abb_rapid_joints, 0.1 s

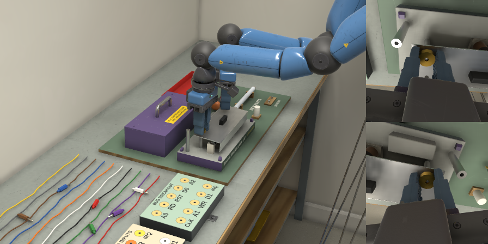R joints -2 10 94 0 -104 8, 497 -202 109, 0 0 -100, -11 -99 0, 22. L joints -26 38 50 0 -88 -8, 591 -36 110, 0 0 -100, -57 -82 0, 23. Torso joints 819. Base. Camera 788 1435 873, -9 -89 -45, -100 8 2
T_ROB_R: MoveAbsJ [-2.0,9.9,94.1,0.0,-103.8,8.2], vmax, fine, tool0;
T_ROB_R: g_MoveTo 22.1;
T_ROB_L: MoveAbsJ [-26.2,38.3,49.7,0.1,-88.2,-8.4], vmax, fine, tool0;
T_ROB_L: g_MoveTo 23.3;
Set_torso [819.1];
Set_base [0.0,0.0,0.0];

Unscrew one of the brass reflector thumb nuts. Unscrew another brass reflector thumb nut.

T_ROB_R: MoveAbsJ [-1.9,9.8,94.3,0.1,-104.0,-20.3], vmax, fine, tool0;
T_ROB_R: g_MoveTo 0.0;
T_ROB_L: MoveAbsJ [-26.1,38.0,50.3,0.2,-88.5,20.0], vmax, fine, tool0;
T_ROB_L: g_MoveTo 0.0;
Set_base [0.0,-0.1,0.0];
